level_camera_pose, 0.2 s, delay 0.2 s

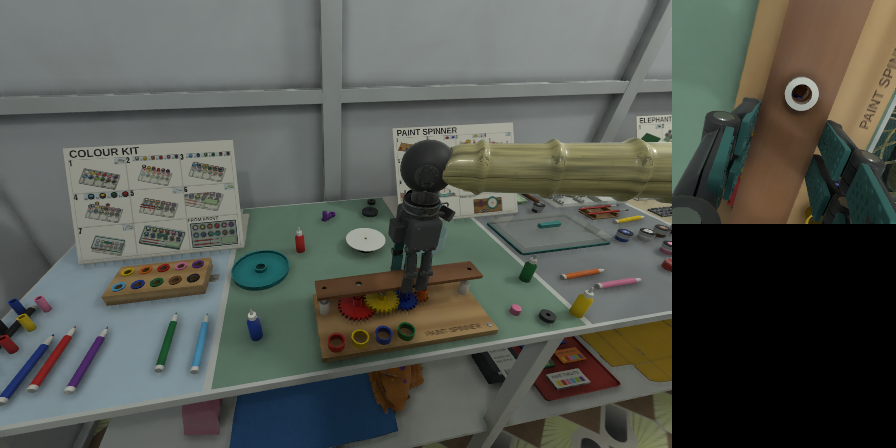R 149 409 448, 0 100 0, 18 0 -98, 47. Base. Camera 1305, 0 54 84, 100 0 0
R537602362500600500518500402047 B500500500

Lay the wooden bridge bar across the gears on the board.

R537605362500600500518500402038
